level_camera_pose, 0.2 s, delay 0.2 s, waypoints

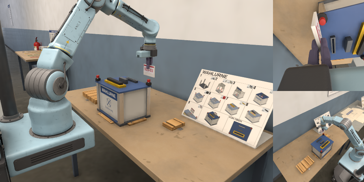R 73 202 1067, 0 100 0, -80 0 -60, 5. Camera 1297, 0 31 95, 100 -1 0
R518550517500600500420500440005

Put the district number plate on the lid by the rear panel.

R498550532500600500420500440000
